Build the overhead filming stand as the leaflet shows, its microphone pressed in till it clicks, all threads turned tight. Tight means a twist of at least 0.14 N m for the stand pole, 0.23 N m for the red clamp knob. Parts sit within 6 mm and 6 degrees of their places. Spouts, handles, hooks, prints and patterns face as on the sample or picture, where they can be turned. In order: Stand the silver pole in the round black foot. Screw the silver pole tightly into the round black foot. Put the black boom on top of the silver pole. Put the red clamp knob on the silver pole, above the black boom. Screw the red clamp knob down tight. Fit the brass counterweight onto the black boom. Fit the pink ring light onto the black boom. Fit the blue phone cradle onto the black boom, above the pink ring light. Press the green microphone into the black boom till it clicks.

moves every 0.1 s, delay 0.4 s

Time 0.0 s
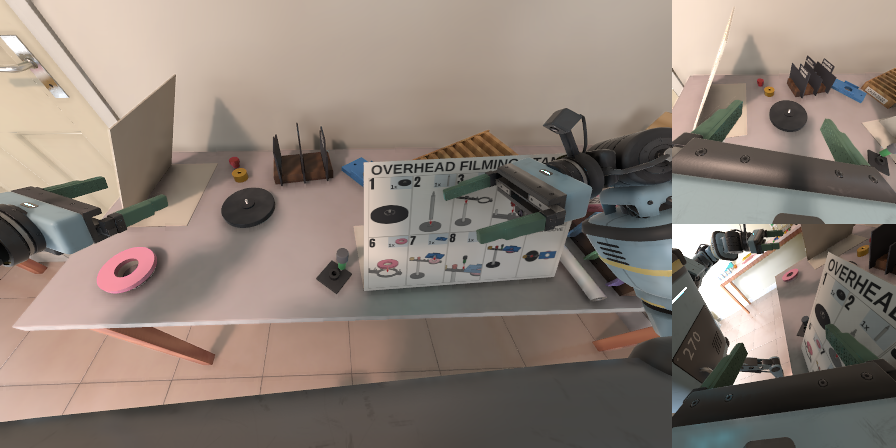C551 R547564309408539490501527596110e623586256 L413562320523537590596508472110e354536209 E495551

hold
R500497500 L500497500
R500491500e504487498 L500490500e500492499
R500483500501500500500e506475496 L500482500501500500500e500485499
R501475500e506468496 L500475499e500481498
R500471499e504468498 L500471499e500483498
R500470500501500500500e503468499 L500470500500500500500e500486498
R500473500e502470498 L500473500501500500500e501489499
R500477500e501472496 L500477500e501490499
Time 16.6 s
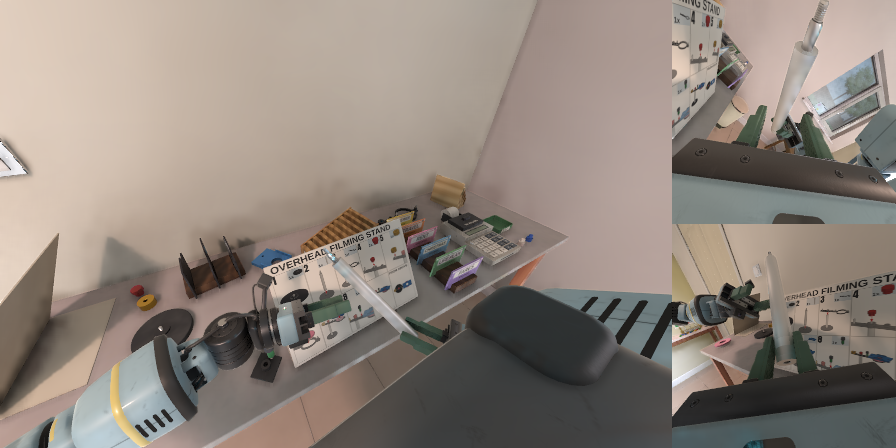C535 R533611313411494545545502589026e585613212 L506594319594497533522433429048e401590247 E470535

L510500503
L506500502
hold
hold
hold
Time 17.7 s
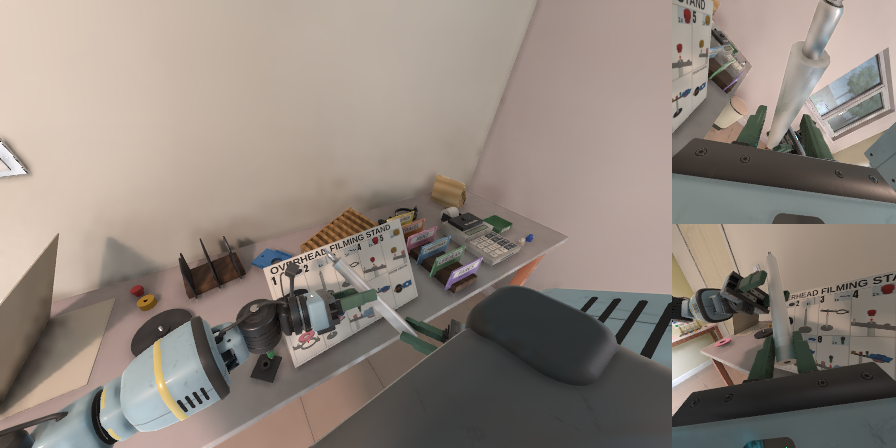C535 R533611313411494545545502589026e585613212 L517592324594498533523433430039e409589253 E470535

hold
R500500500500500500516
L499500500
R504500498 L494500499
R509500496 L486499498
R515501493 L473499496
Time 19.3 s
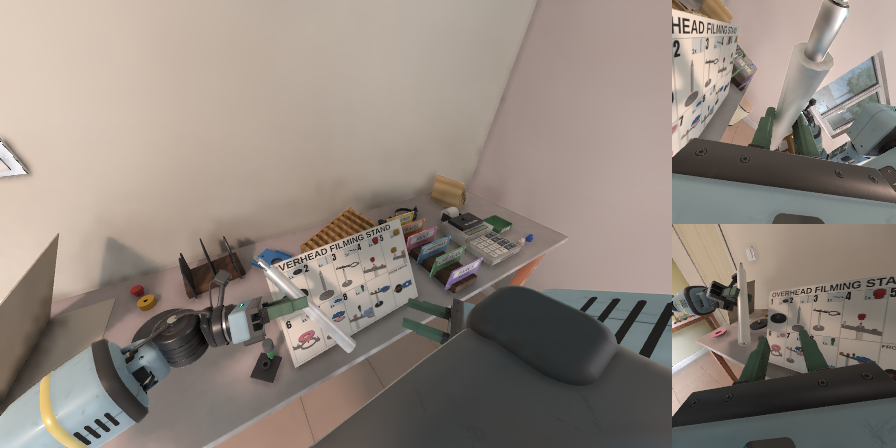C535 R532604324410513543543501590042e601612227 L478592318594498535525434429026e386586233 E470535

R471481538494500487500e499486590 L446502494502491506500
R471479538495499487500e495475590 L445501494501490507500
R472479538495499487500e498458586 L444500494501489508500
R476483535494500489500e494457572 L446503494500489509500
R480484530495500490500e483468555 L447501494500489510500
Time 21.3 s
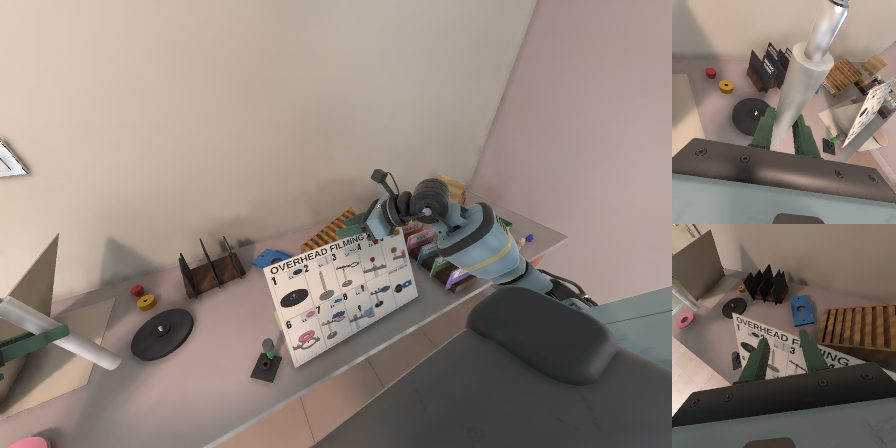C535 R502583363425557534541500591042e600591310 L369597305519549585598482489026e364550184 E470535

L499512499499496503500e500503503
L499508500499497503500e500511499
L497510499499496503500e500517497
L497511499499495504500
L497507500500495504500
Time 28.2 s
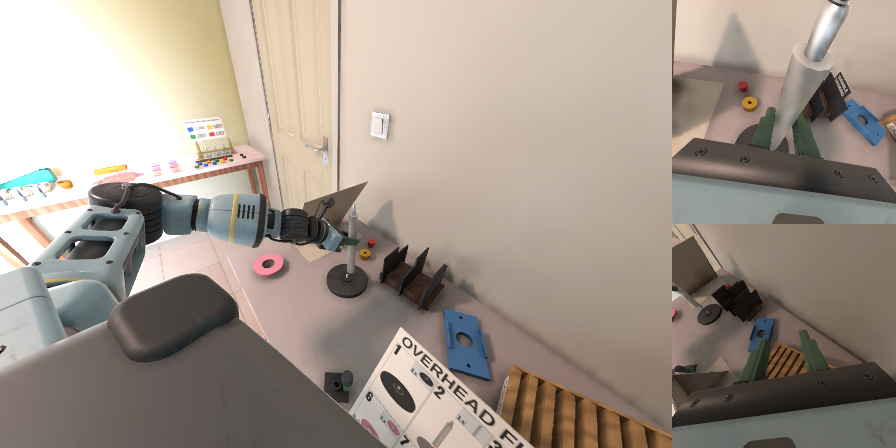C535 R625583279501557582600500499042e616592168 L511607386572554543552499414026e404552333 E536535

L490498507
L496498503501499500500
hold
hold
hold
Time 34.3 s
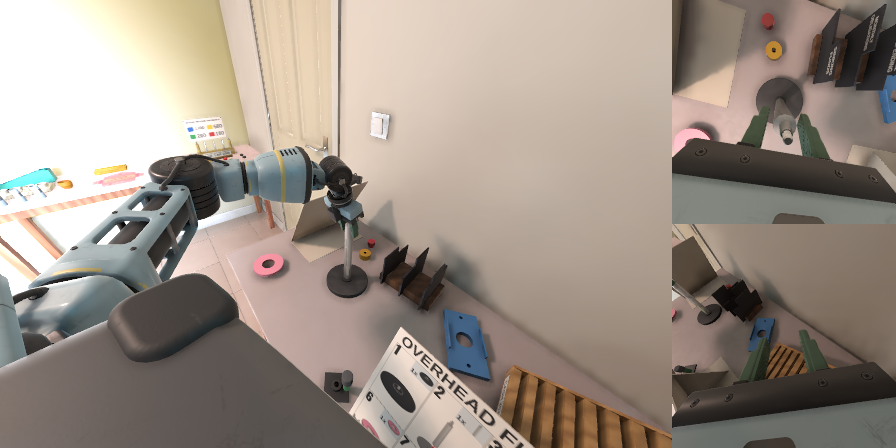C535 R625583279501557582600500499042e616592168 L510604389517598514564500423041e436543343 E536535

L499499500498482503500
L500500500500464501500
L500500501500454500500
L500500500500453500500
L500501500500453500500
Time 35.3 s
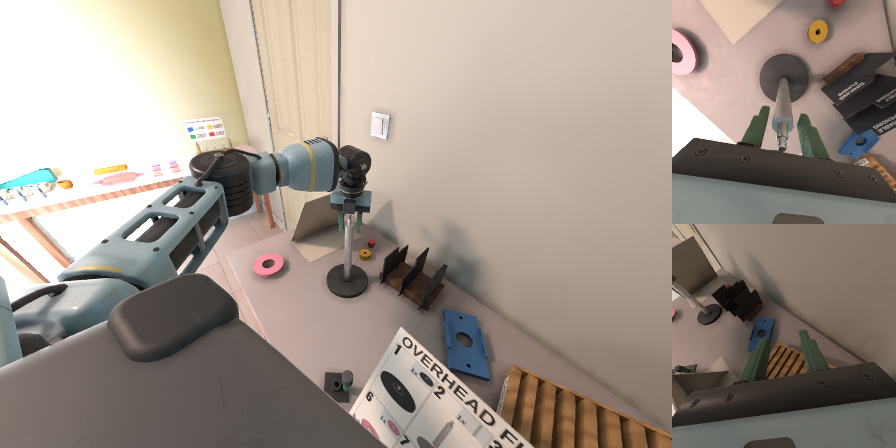C535 R625583279501557582600500499042e616592168 L509603388500600499600500500041e447541343 E536535

L500499500500453500500
L500500500500452500500
L500500500500452500500
L500500500500454500500
L500500500500470500500e502495500
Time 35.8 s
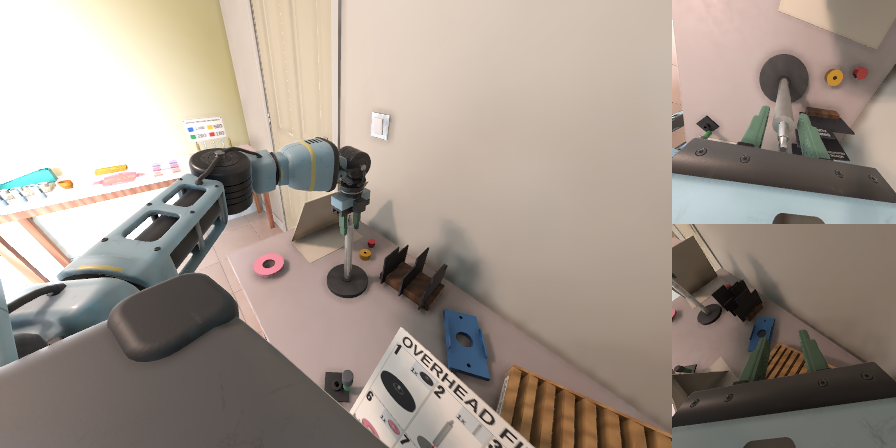C535 R625584279501557582600500499042e616592168 L509603389500600499570500571041e448541343 E536535

L500500500
hold
hold
L500500500500500500494
hold
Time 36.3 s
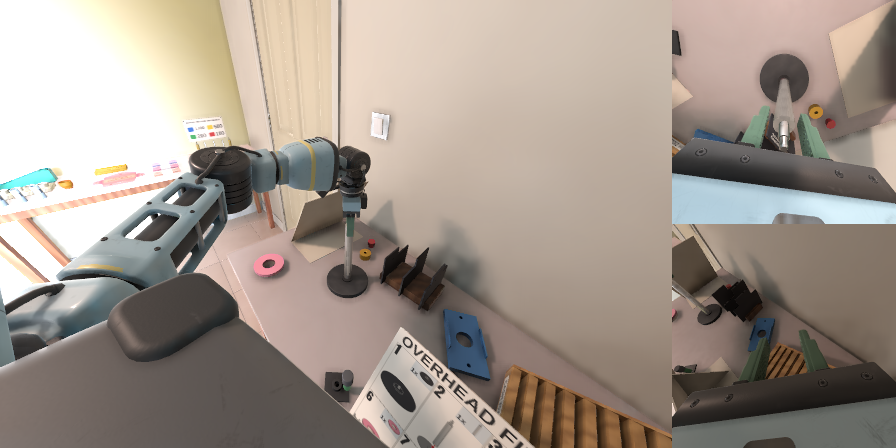C535 R625584279501557582600500499042e616592168 L509603389500600499498501600041e448539343 E536535

L500499500500500500493
hold
L500500500500500500493
hold
hold
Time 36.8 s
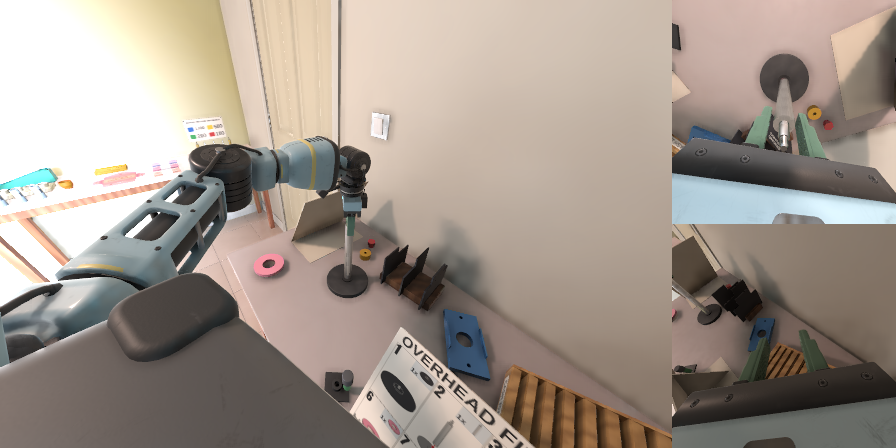C535 R625584279501557582600500499042e616592168 L509603389500600499498501600028e448539343 E536535

L500501500500504500500
L500501500500522500493
L499501500500541500504
L499501501500550500500
L500501501500552500500
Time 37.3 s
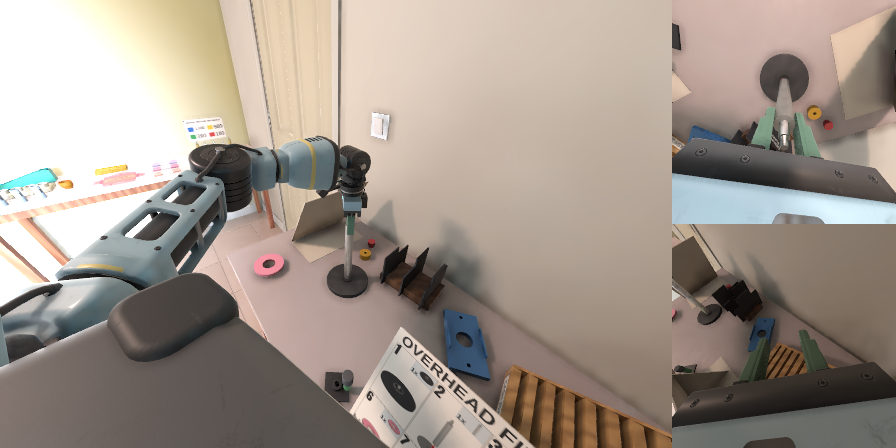C535 R625584279501557582600500499042e616592168 L509603389500600499498501600026e448539343 E536535

L500501501500552500500
L500501501500551500500
L500501501500552500500
L500501501500552500500
L500501501500552500500
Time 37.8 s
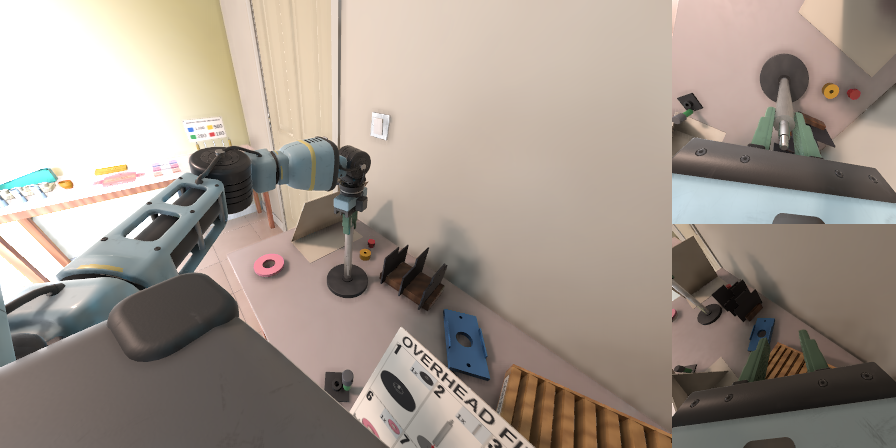C535 R625584279501557582600500499042e616592168 L509603389500600499570500572026e448541343 E536535

L500501501500552500500
L500501501500552500500
L501501501500552500500e500499500
L501501501500552500500
L501501501500552500500
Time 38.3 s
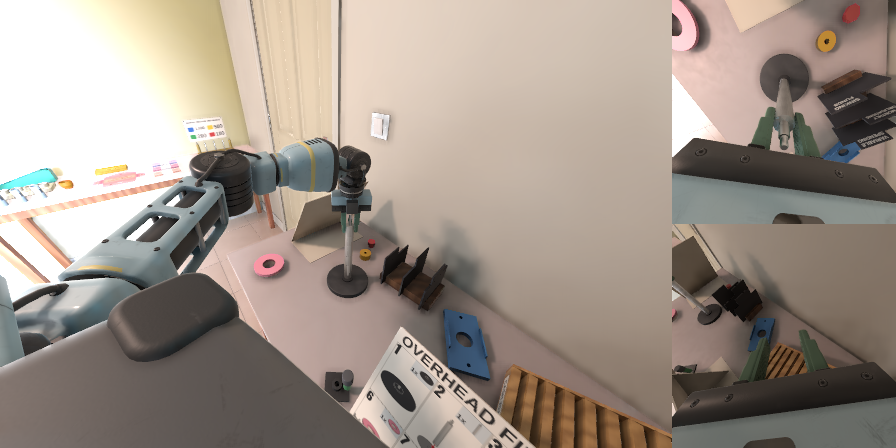C535 R625584279501557582600500499042e616592168 L509603389500600500599500484026e447543343 E536535

L501501501500552500500
L501501501500552500500
L501501501500552500500
L501501500500552500500
L501501500500552500500
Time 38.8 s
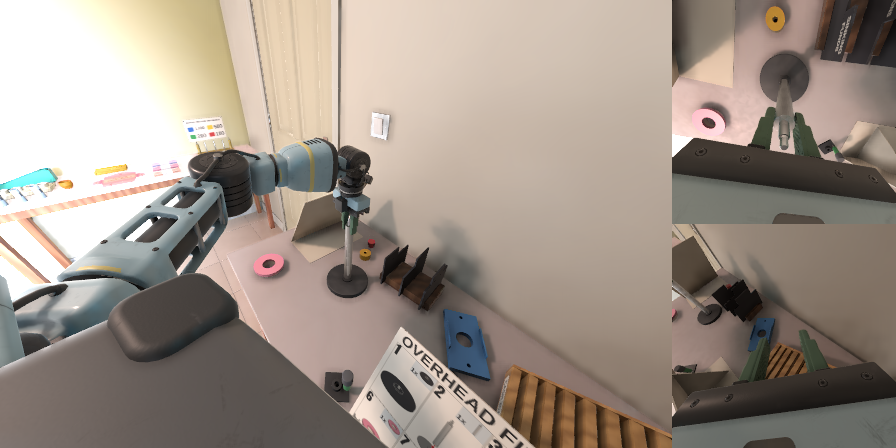C535 R625583279501557582600500499042e616592168 L509602389500600500544500410026e447543343 E536535

L501501500500553500500
L501501500500552500500e501498500
L501501500500552500500
L501501500500552500500
L501501500500552500500
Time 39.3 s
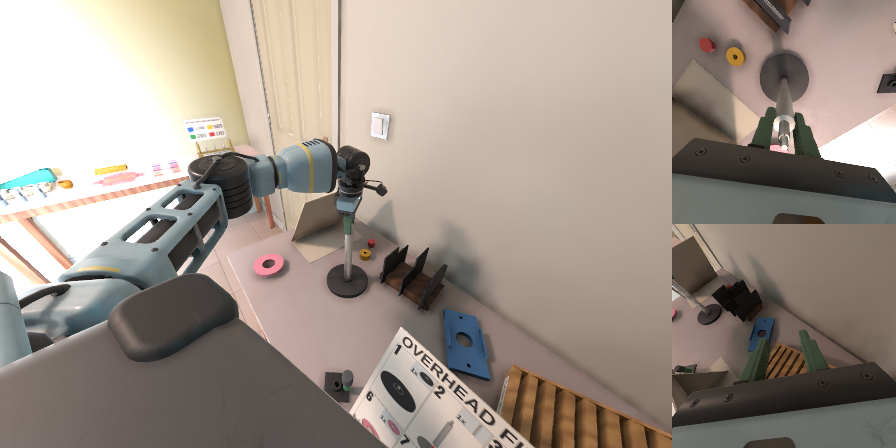C535 R625583279501557582600500499042e616592168 L509602389500600500451500413026e446544343 E536535

L501501499500552500500
L501501499500553500500
L501501500500553500500
L500501500500549500500
L500501499500531500500
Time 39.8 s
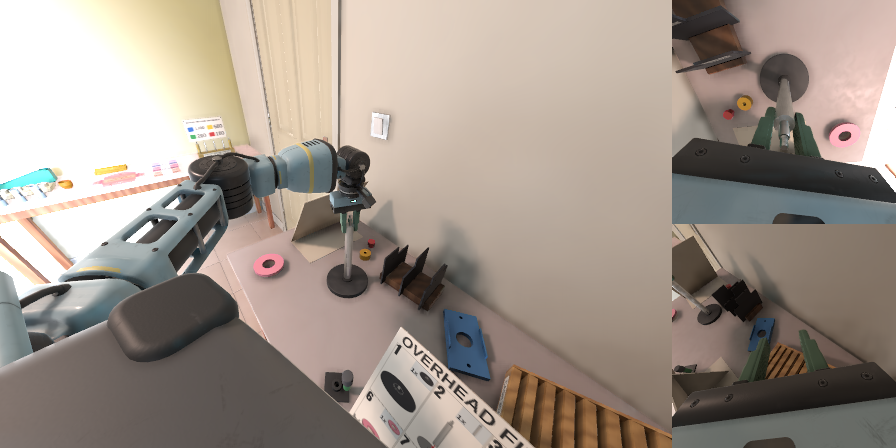C535 R625583279501557582600500499042e616592168 L509603389501600500400501490026e446544343 E536535

hold
hold
hold
L500501500500500500510
L499501500500496500500
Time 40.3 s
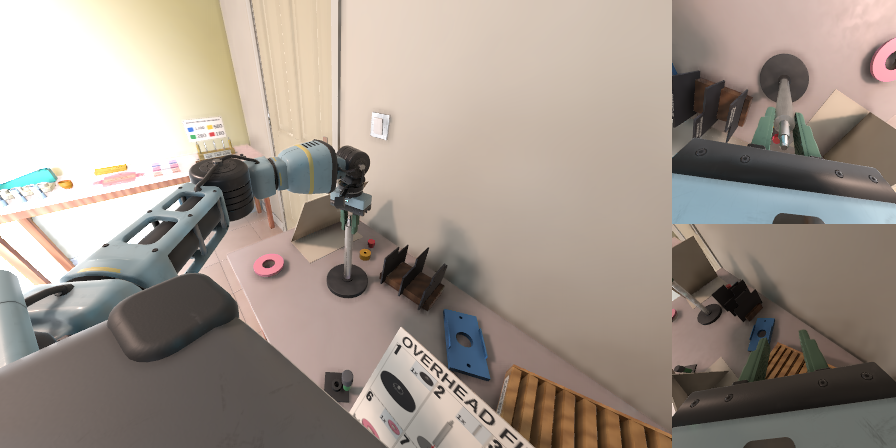C535 R625583279501557582600500499042e616592168 L509603389501600500421501561026e446545343 E536535

L499500500500478500500
L500499500500458500500e500496500
L500499500500448500500
L500500500500447500500
L500500500500447500500
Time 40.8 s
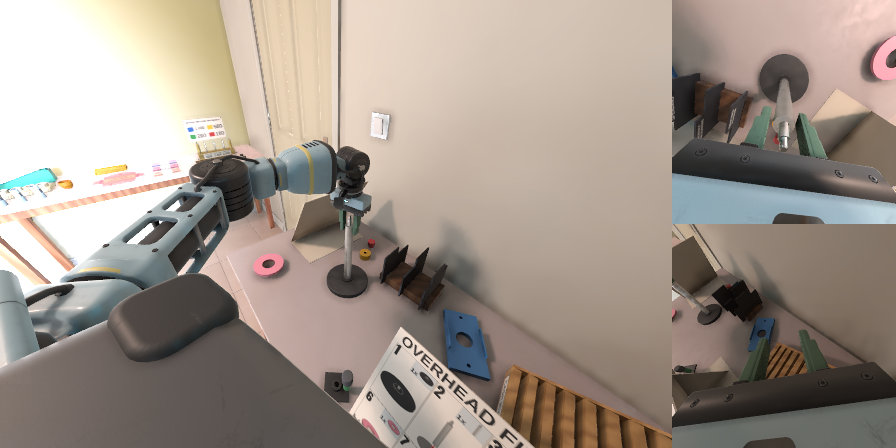C535 R625583279501557582600500499042e616592168 L509603389501600500414501551036e446545343 E536535

L500500500500446500500
L500500500500446500500
L500500500500447500500e500496500
L500500500500447500500
L500500500500446500500
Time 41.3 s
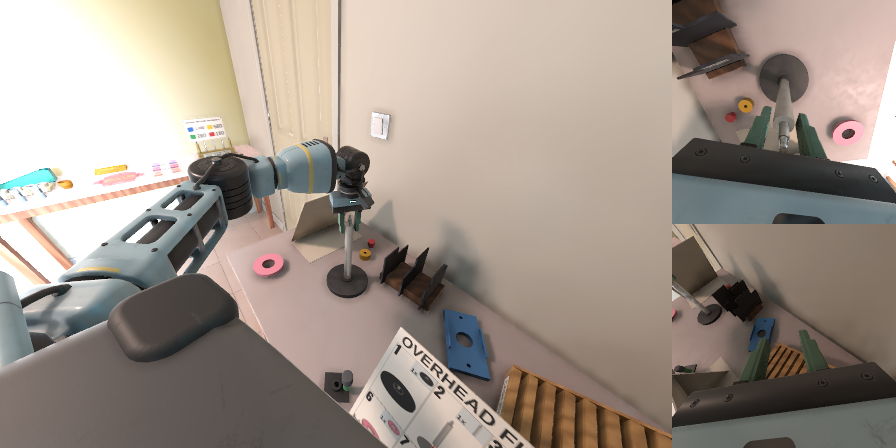C535 R625583279501557582600500499042e616592168 L509603388500600500410500457036e446544343 E536535

L500500500500446500500
L500500500500446500500
L500500500500447500500
L500500500500447500500
L500500500500447500500e501496499
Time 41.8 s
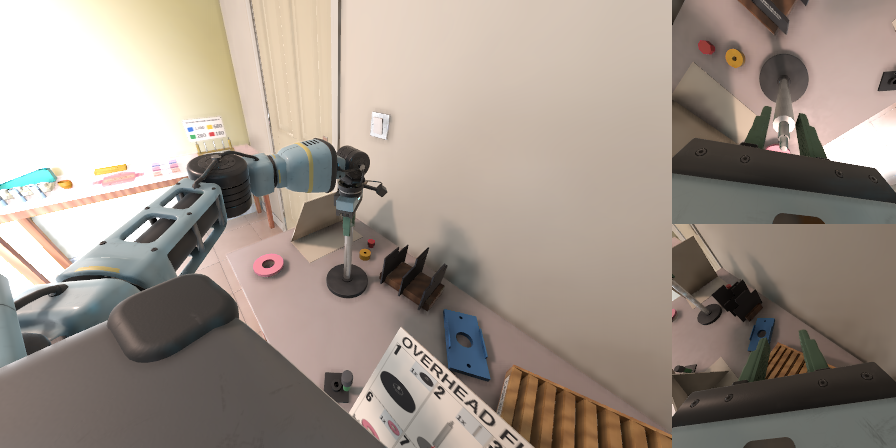C535 R625583279501557582600500499042e616592168 L509602388500600500486500401036e446543343 E536535

L500500500500446500500
L500500500500446500500
L500502500500446500500
L500500500500447500500
L500499500500447500500
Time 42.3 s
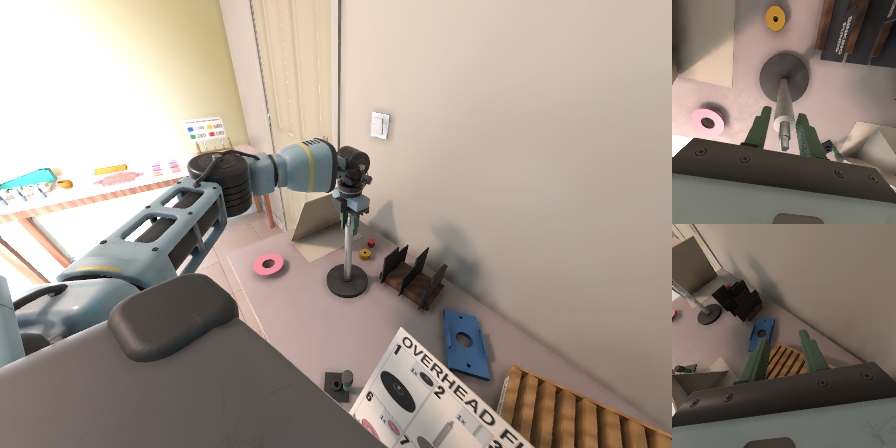C535 R625583279501557582600500499042e616592168 L509602389501600500575500434036e447542343 E536535

L500500500500447501500
L500500500500446501500e502495500
L500500500500446500500
L500500500500446500500
L500499500500446500500
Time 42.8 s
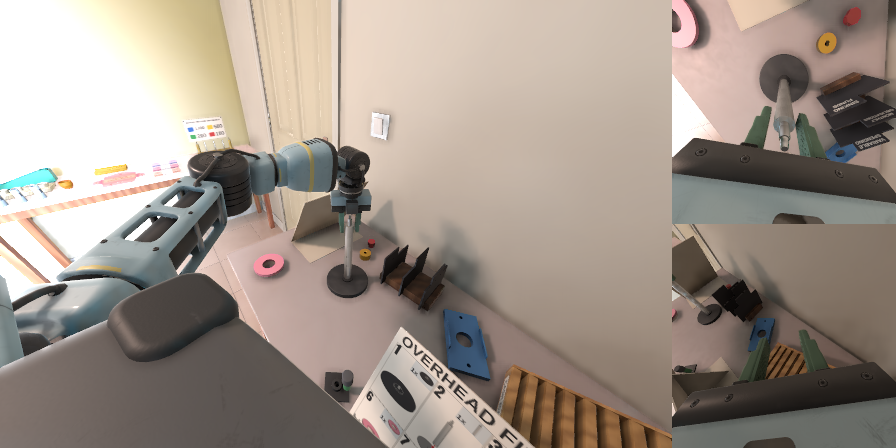C535 R625583279501557582600500499042e616592168 L509603389500600500597500526036e447542343 E536535

L500500500500446500500
L500501500500447500500
L500500500500450500500
L500500500500468500500
hold
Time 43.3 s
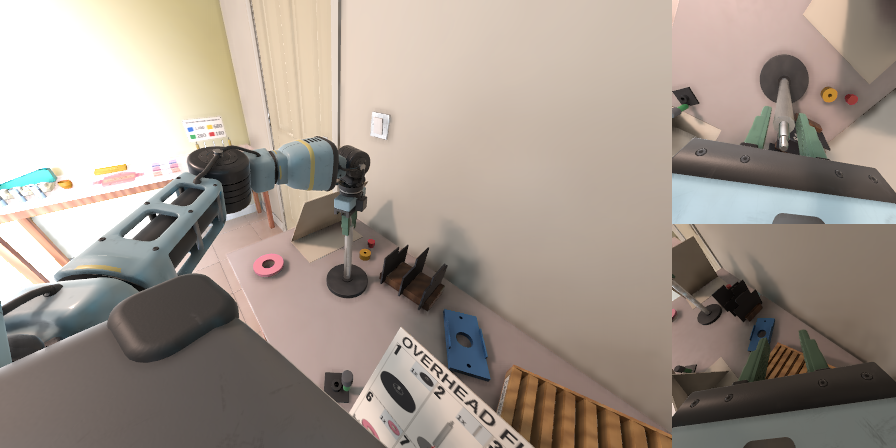C535 R625583279501557582600500499042e616592168 L509602388500600500531500595036e447540343 E536535

hold
L500500500500500500493
hold
hold
L500500500500500500493
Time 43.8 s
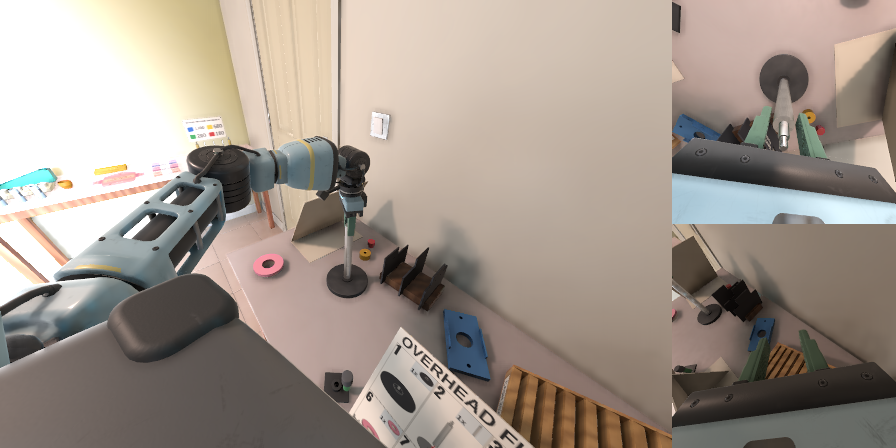C535 R625583279501557582600500499042e616592168 L509602388500600500483500599036e447540343 E536535

hold
hold
L499500500500504500493
L499500500500522500500
L500501500500542500504e501499500
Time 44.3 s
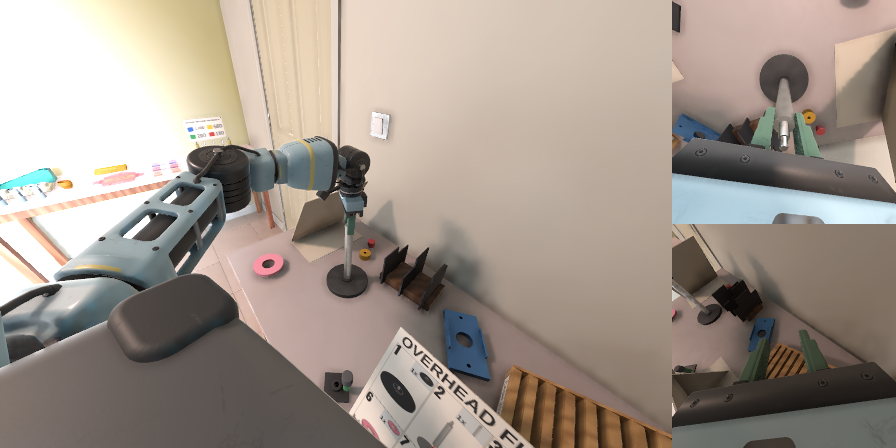C535 R625583279501557582600500499042e616592168 L509602388500600500483500599026e447540343 E536535

L500501500500552500500
L500501500500554500500
L499501500500553500500
L499501500500553500500
L500501500500554500500
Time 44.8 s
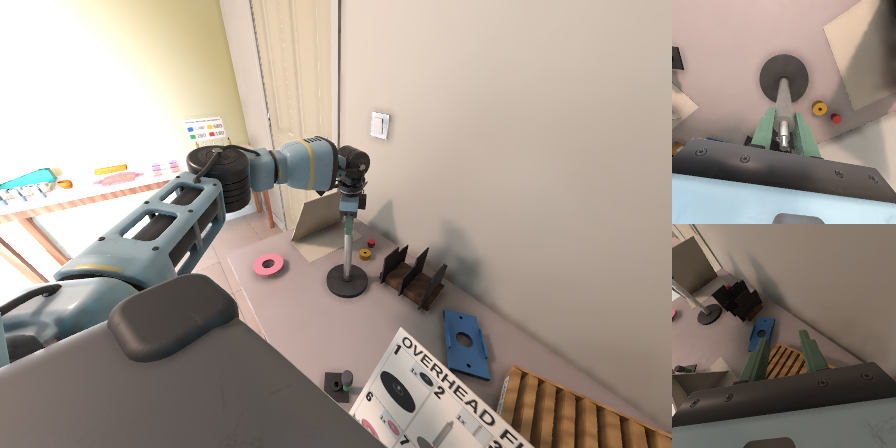C535 R625583279501557582600500499042e616592168 L509603388500600500534500594026e447540343 E536535

L500501500500554500500
L500501500500554500500
L500501500500554500500
L500501500500554500500e500499500
L500501500500553500500
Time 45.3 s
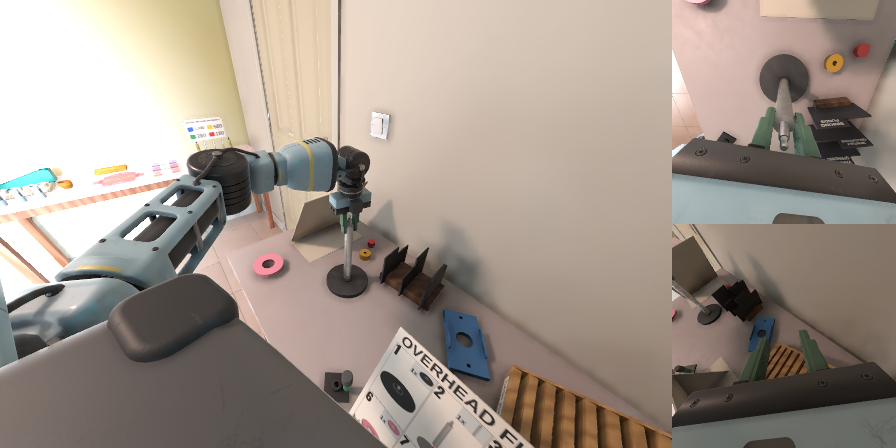C535 R625583279501557582600500499042e616592168 L509603388500600500597500523026e447542343 E536535

L500501500500554500500
L499501500500554500500
L500501500500553500500
L500501500500553500500
L500501500500554500500
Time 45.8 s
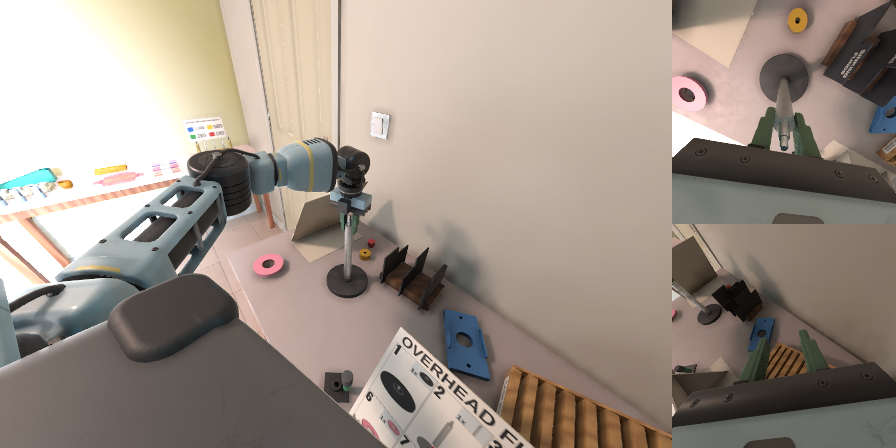C535 R625583279501557582600500499042e616592168 L509603388500600500572500431026e446542343 E536535

L500501500500554500500
L500501500500554500500
L500501500500554500500e500499500
L500501500500554500500
L500501500500554500500
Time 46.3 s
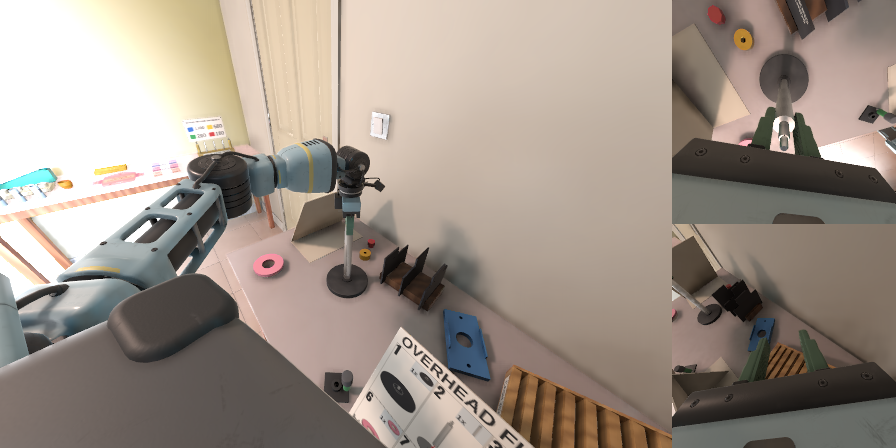C535 R625583279501557582600500499042e616592168 L509603388500600500482500402026e446544343 E536535

L500501500500554500500
L500501500500554500500
L500501500500553500500
L500501500500554500500
L500501500500554500500
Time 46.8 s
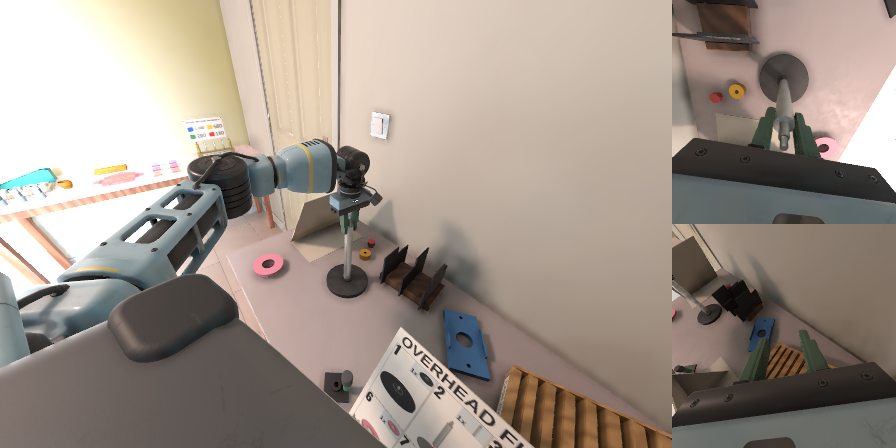C535 R625583279501557582600500499042e616592168 L509603388500600500408500462026e446544343 E536535

L500501500500550500500
L500501500500532500500e500498500
hold
L500501500500502500500
hold
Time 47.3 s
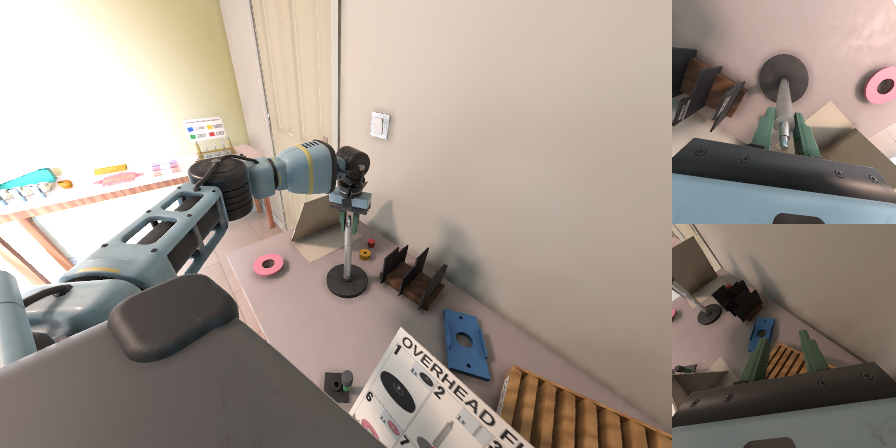C535 R625583279501557582600500499042e616592168 L509603388500600500412500547026e446545343 E536535

hold
L500501500500500500510
L500501500500496500500
L500500500500478500500
L500499500500458500500
L500499500500448500500
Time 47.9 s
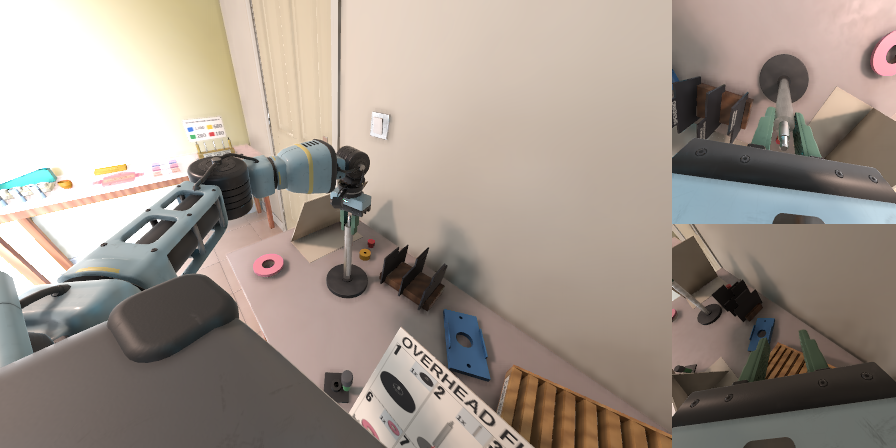C535 R625583279501557582600500499042e616592168 L509603388500600500423500563031e446544343 E536535

L500500500500446500500
L500500500500446500500
L500500500500446500500
L500500500500446500500e500496499
L500500500500446500500
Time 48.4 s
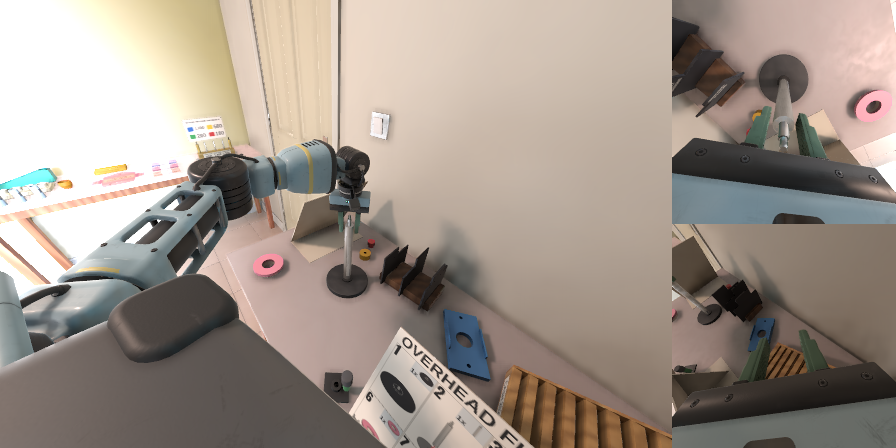C535 R625583279501557582600500499042e616591168 L509603388500600500400500497036e446544343 E536535

R500500500 L501500500500446500500
L500502500500446500500
L500500500501446500500
L500499500501446500500
L500500500500446500500
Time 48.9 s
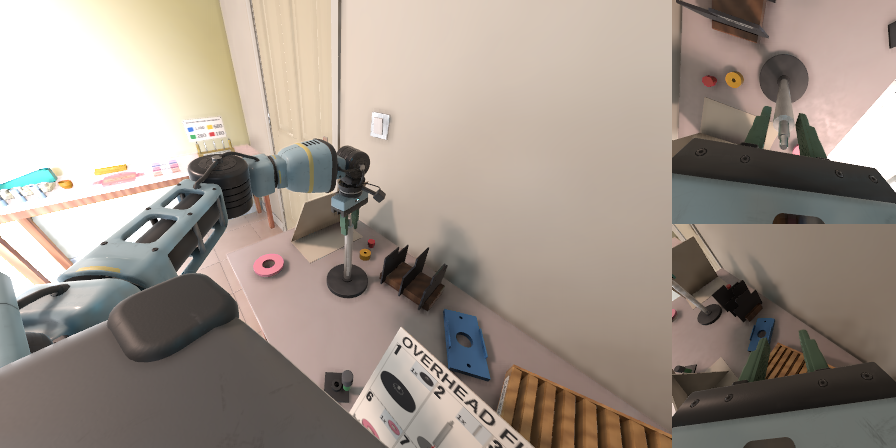C535 R625583279501557582600500499042e616592168 L509603388500600500448500414036e447544343 E536535

L500500500500446500500e501496500
L500500500500446500500
L500500500500446500500
L500500500500445500500
L500500500500446500500
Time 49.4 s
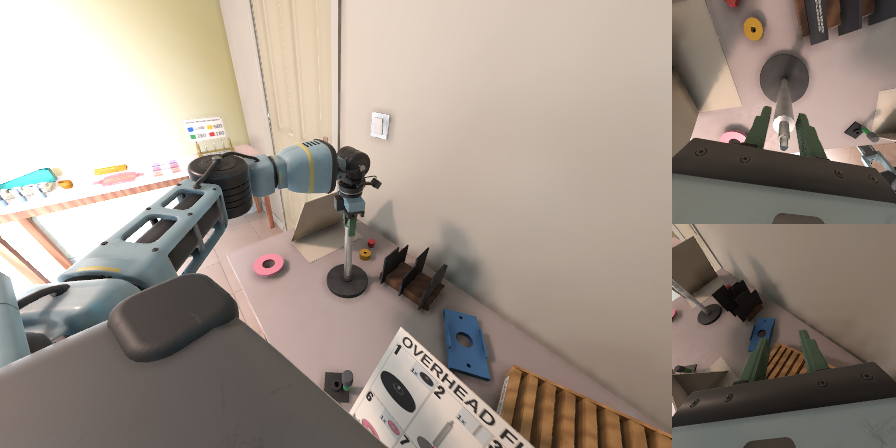C535 R625583279501557582600500499042e616592168 L509603388500600500544500410036e446543343 E536535

L500500500500446500500
L500500500500446500500e501496499
L500500500500446500500
L500500500500446500500
L500501500500446500500
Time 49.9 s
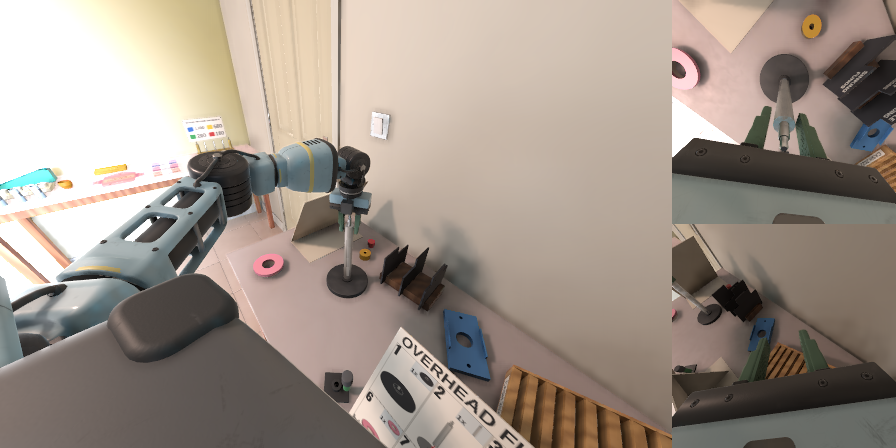C535 R625583279501557582600500499042e616592168 L509603388500600500599500489036e447542343 E536535

L500500500500446500500
L500500500500446500500
L500500500500449500500e501495500
L500500500500468500500
L500499500500489500500
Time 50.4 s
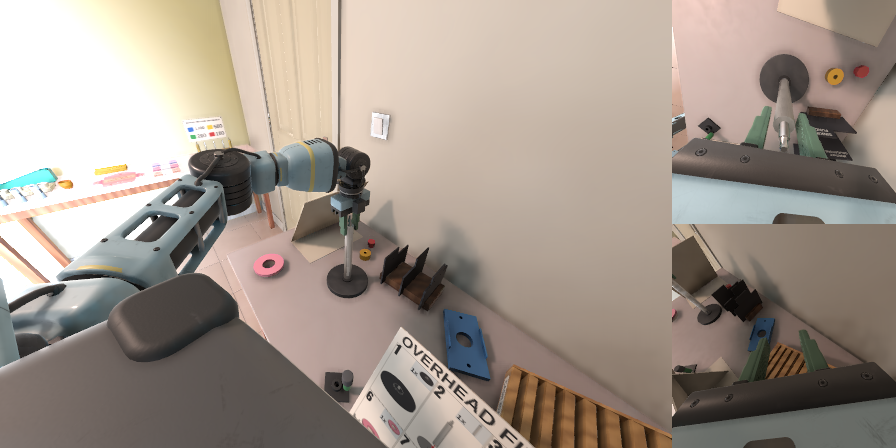C535 R625583279501557582600500499042e616592168 L509603389500600500564500577036e447541343 E536535

L500500500500498500500
L500500500500500500493
hold
L500500500500500500493
hold
